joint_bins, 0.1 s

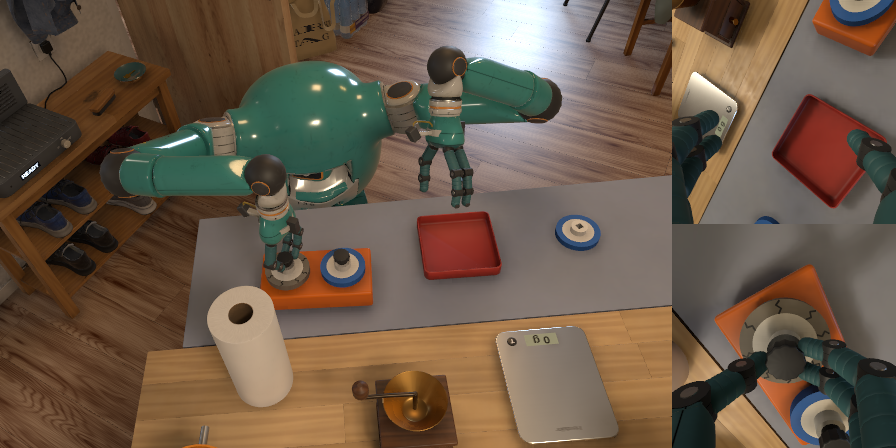R joints 150 65 -87 100 -59 97 104, 472 -120 1004, -1 0 -100, -81 59 0, 22, tips 0 -20 145, 12 20 146, -12 18 146. L joints 127 82 -38 116 -78 105 -97, 474 202 1105, 50 -17 -85, -85 -30 -44, 108, tips 0 63 145, 12 -62 147, -12 -62 147. Torso joints 318. Base. Camera 1276 -94 1980, -66 7 -75, 20 98 -9

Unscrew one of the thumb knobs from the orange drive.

127 128 129 128 127 128 86 14 128 128 129 128 128 128 128 128 128 128 128 128 128 128 128 128 218 128 128 128 128 128 128 128 128 128 128 128 128 128
